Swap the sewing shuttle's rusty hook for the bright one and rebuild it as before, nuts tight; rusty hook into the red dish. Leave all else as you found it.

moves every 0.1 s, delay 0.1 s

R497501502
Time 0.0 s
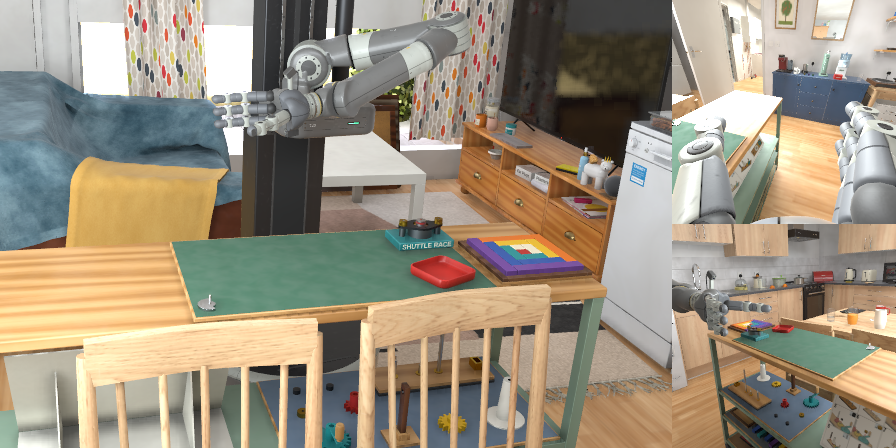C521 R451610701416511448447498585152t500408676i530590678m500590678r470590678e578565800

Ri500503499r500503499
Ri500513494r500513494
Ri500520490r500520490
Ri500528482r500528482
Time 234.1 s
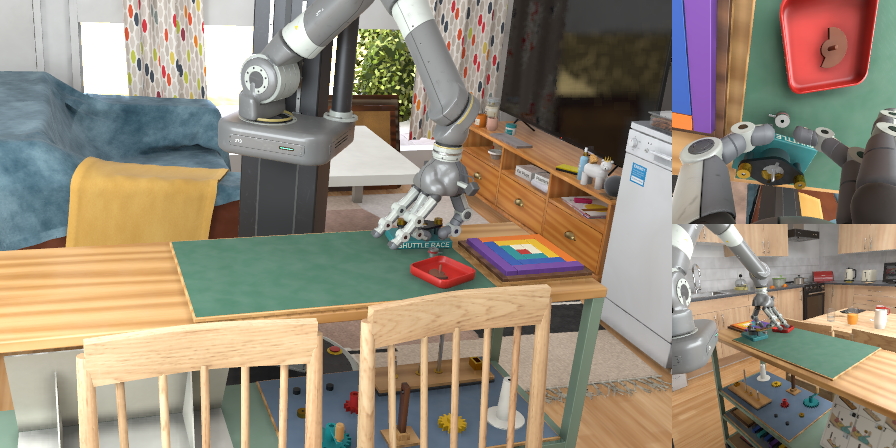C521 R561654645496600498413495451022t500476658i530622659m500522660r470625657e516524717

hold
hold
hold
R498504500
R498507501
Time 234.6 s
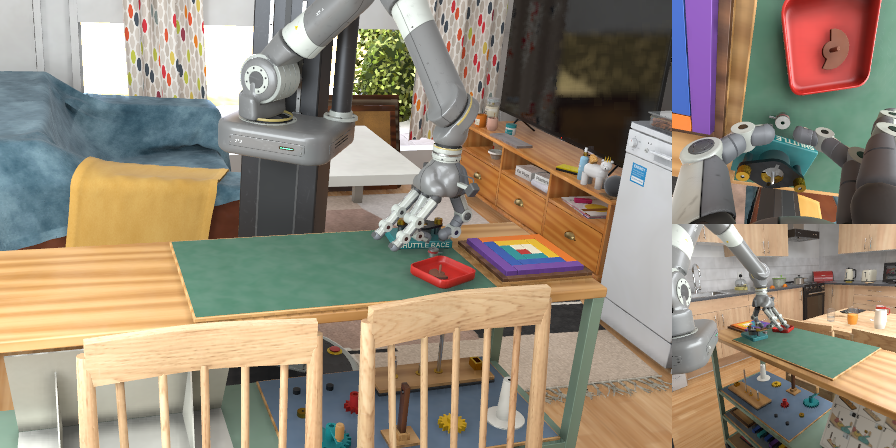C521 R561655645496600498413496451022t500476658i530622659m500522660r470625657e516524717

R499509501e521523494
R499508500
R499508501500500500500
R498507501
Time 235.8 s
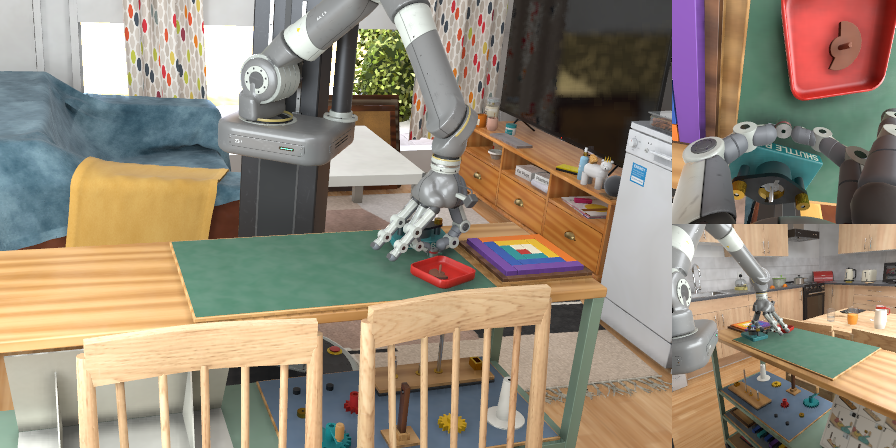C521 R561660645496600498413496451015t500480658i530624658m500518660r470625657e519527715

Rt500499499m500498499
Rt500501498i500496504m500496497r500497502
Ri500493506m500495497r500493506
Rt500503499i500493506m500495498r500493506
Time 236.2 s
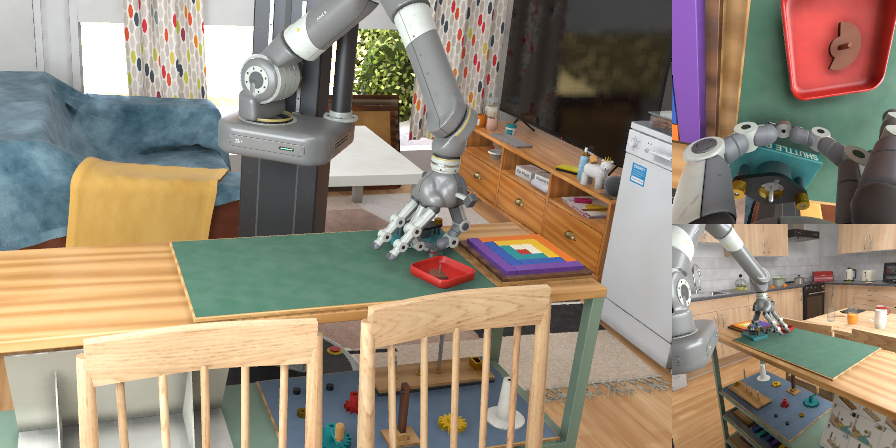C521 R561660645496600498413496451014t500480658i530623658m500517660r470623658e519527716

Rt500503499i500492506r500492506
Ri500492506r500492506
Ri500492506r500492506
R499500501i500492505r500492505
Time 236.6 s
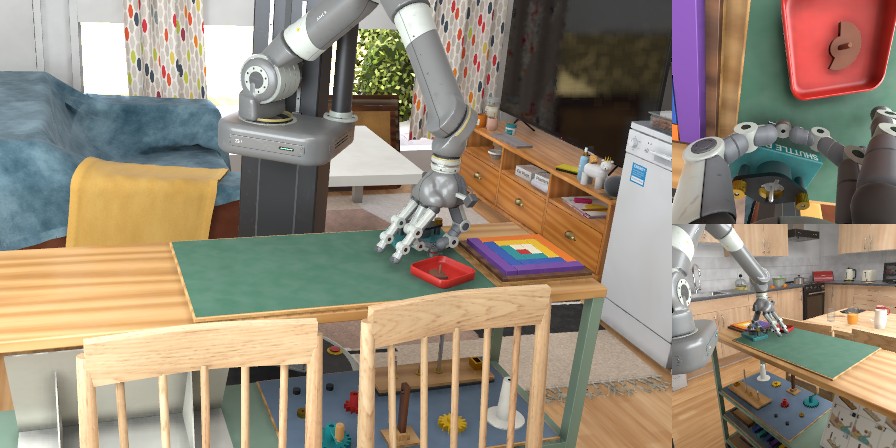C521 R561660645496600498413496451013t500480658i530614666m500516660r470614666e519527716

R499497501i500493504r500492505
R498494501500499500500
R497487502500494500500i500494503r500494503
R497481505500486500500i500494503
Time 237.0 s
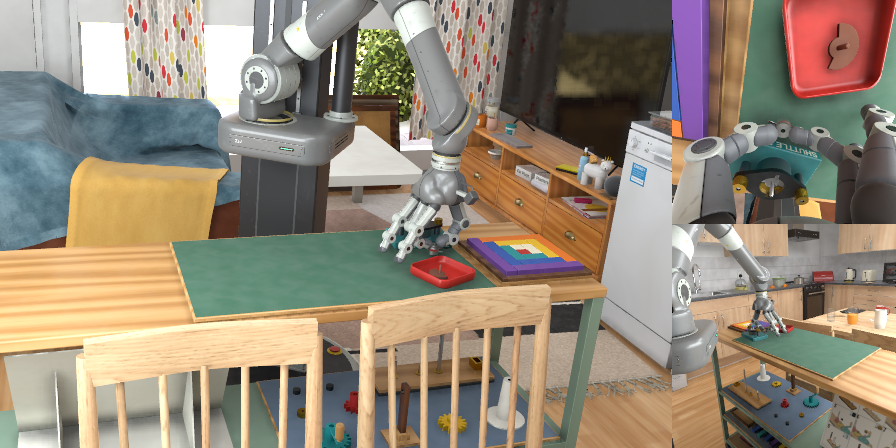C521 R561658645496600498414495450013t500480658i530606671m500516660r470606671e518526716

R495475511500473500500
R494472516500460500500r500497501
R493475518500453500500
R492482518500450500500
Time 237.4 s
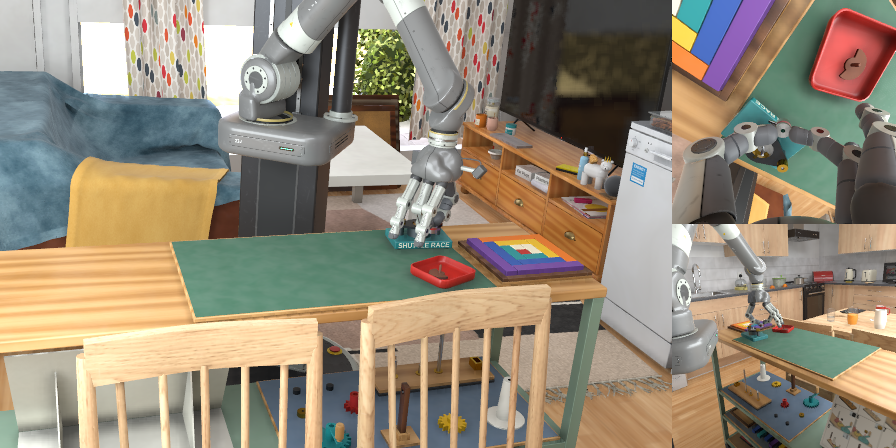C521 R560647651498600496447495415013t500480658i530600673m500516660r470600673e510518719

R492491519501449500500
R493497519501450500500
R493500517500455500500
R494500515500462500500
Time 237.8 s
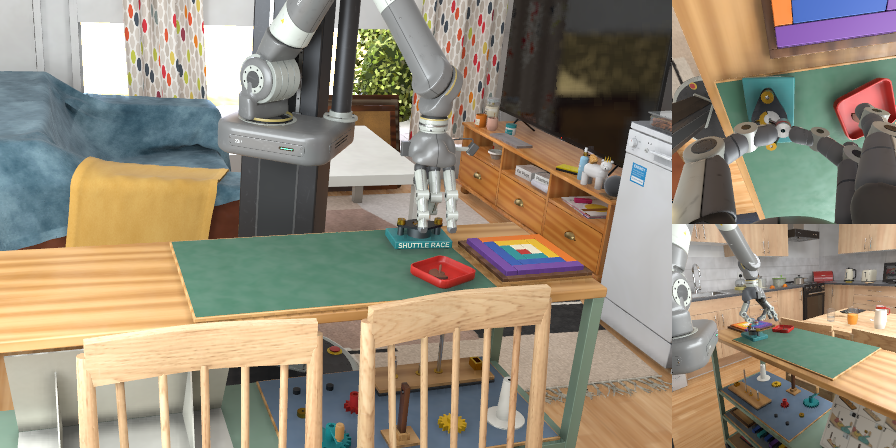C521 R557643658501600495513495401013t500480658i530600673m500516660r470599674e498511720

R495500511501473500500
R497501506501483500500
R498502503500492500500
R498502501
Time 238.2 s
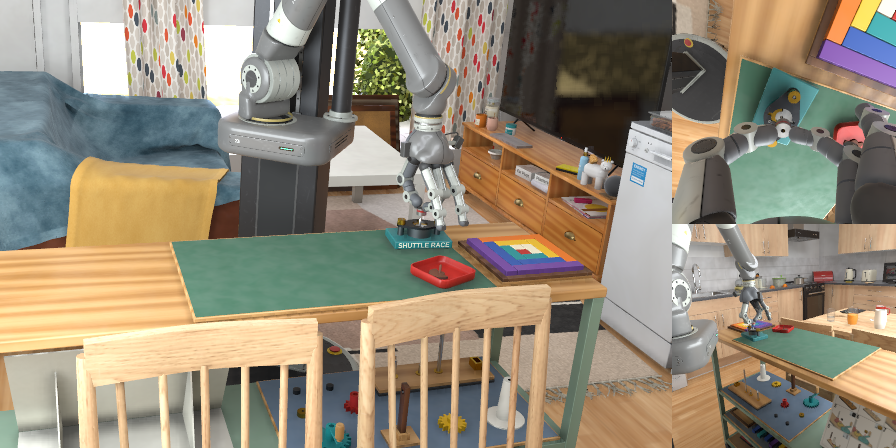C521 R556644662503600496555495417013t500480658i530600673m500516660r470599674e493509720

R499502501
hold
hold
hold
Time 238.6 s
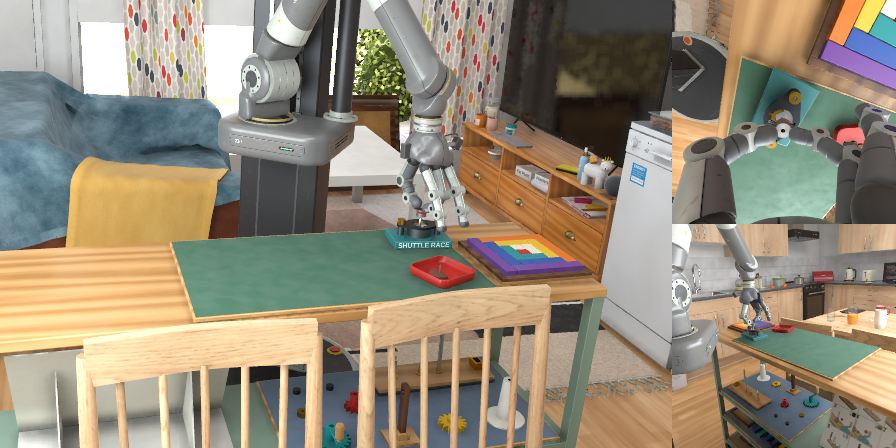C521 R556644662503600496555495417013t500480658i530600673m500516660r470599674e493509720

R498501500501500500500
R498502500502500501500
R499503500
R499504501
R498504501
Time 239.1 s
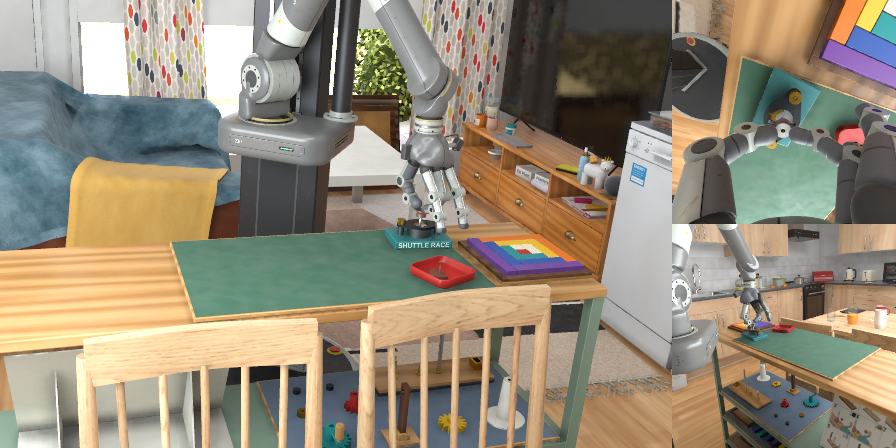C521 R556645662502600498555497417013t500480658i530600673m500516660r470599674e494510719

R498504501
R499505500
R499506501
R499505501
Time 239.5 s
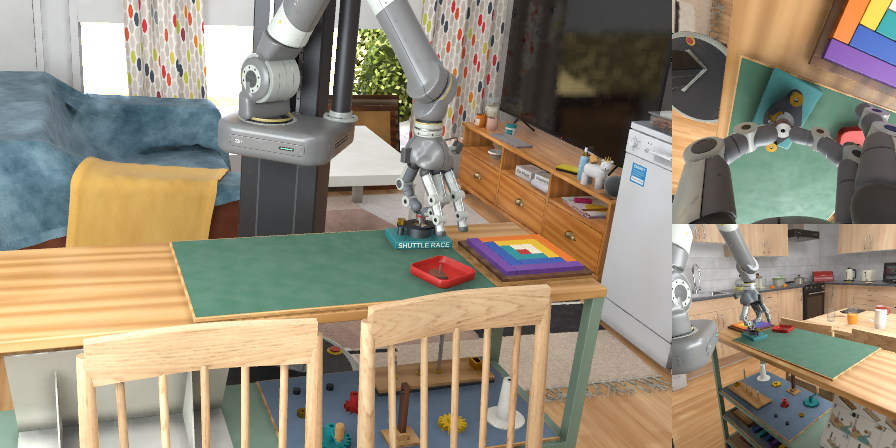C521 R555646662502600498555497417013t500480658i530600673m500516660r470599674e495511718

R498505501
R498505500
R499505500
R499504500500496499500
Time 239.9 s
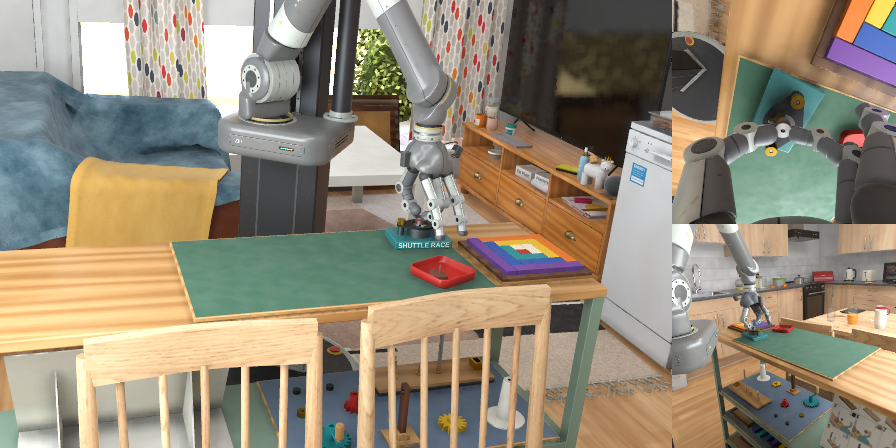C521 R555649662502600498555497417013t500480658i530600673m500516660r470599674e496511717

R498502501500494499500
R498500501500503500500
R499500500500511500500
R499501500500506500500
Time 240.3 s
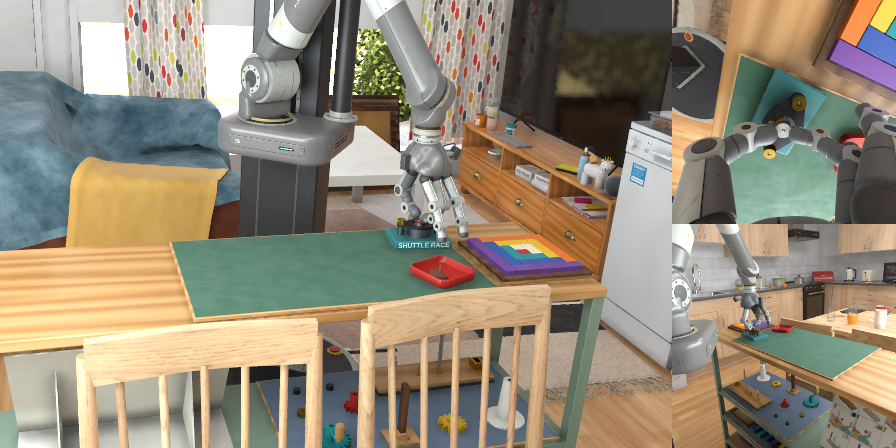C521 R555650663502600498559497419013t500480658i530600673m500516660r470599674e496512717

R498501501500498500500
R498500501500496500500
R499501501500497500500
R499501500
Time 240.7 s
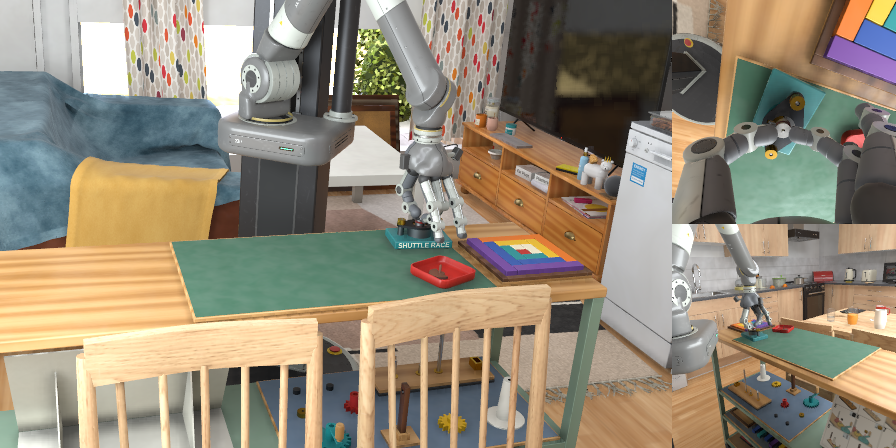C521 R556650663502600498554497416013t500480658i530600673m500516660r470599674e496512717

hold
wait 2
Rt500502499m500498499
Rt500500501m500499500
Rt500498500m500502500
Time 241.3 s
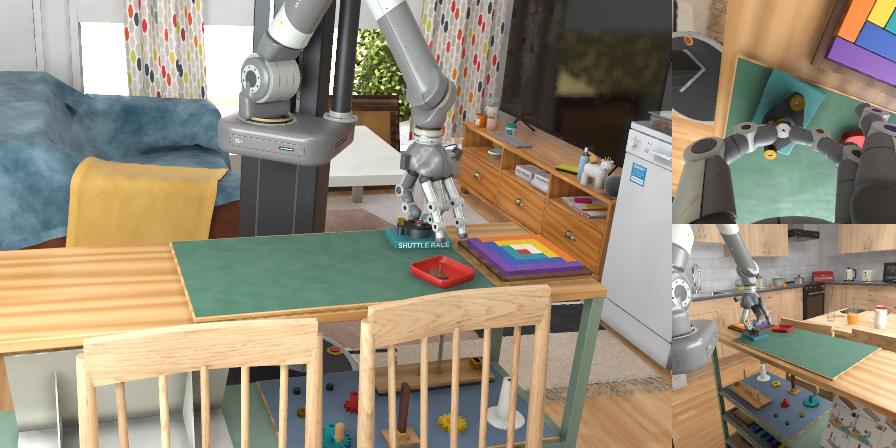C521 R556650662502600498555497417013t500480658i530600673m500516660r470599674e496512717

Rt500497500m500503500
Rt500496500m500504500
Rt500498500i500512493r500512494
Ri500518489m500502500r500518489
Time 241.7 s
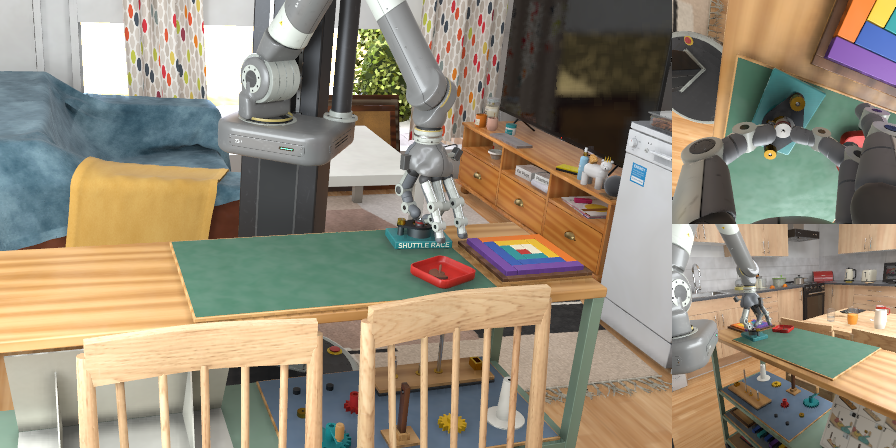C521 R556650662502600498555497417016t500478658i530600673m500518660r470599674e496512717

Ri500519487r500519488
Ri500513490m500501500r500514490
Ri500508493r500509493
R498498501i500505496r500505496
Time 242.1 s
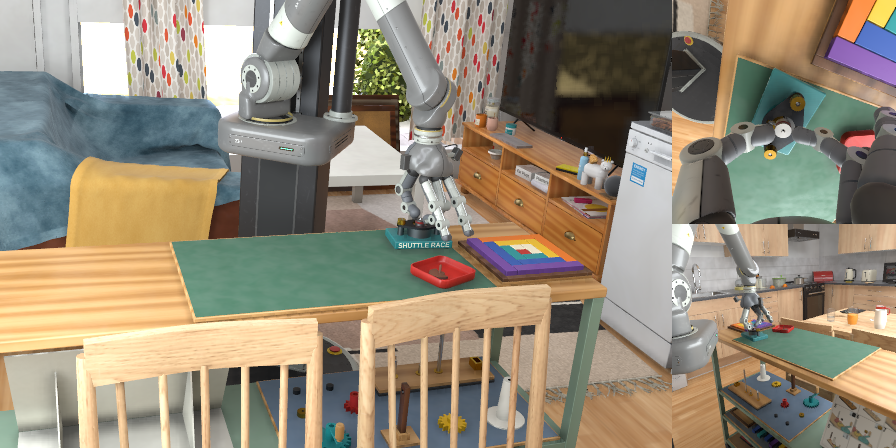C521 R556650662502600498555497417020t500477658i530619661m500520660r470619662e496512717

R498496501
R498491501500501499500t500492500i500502499m500508500r500502498
R498485500500502496500t500485502m500517504
R496478500499505492500t500482510m500524517
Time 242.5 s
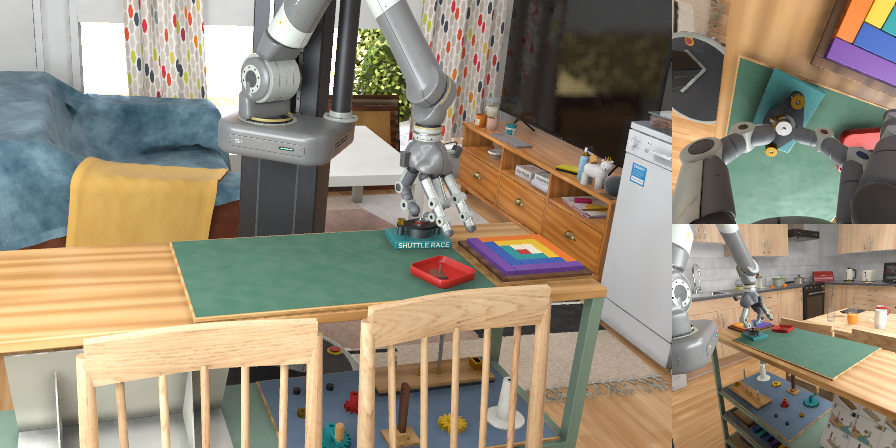C521 R555648663502600498555497416023t500476658i530625657m500522660r470624658e495511718

R493472500500509487500t500472517m500527517
R491469502501512483500t500477515m500520512
R491467502502513480500
R491471501503513479500
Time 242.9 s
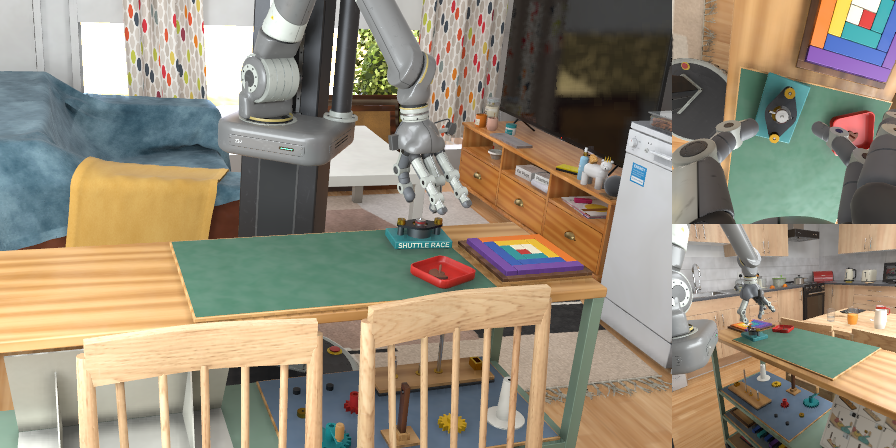C521 R554636663520598496543488410079t500450673i530625657m500551677r470625657e482504724

R491479501504513479500
R491487501505512480500
R492494501506511481500e499503487
R492500501506510481500
